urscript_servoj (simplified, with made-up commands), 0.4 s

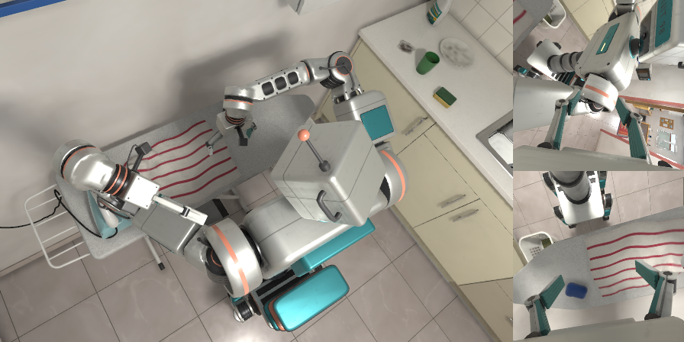R joints 115 2 -91 94 -101 107 -123, 414 64 1089, 0 0 -100, 0 100 0, 144. L joints 80 27 14 113 -86 164 10, 179 327 1344, -52 -60 -61, -64 -20 74, 80. Torso joints 290. Camera -42 426 2141, 28 -34 -90, -50 -85 17
right: servoj([2.0035, 0.0431, -1.5957, 1.6395, -1.7543, 1.8636, -2.1501])
right: rq_move(0)
left: servoj([1.3997, 0.4666, 0.2482, 1.9637, -1.4956, 2.8541, 0.1748])
left: rq_move(113)
set_torso([0.290])

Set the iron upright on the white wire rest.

right: servoj([2.0030, 0.0413, -1.5961, 1.6389, -1.7544, 1.8635, -2.1491])
left: servoj([1.3556, 0.9281, -0.1487, 1.9744, -1.7221, 2.8280, -0.1882])
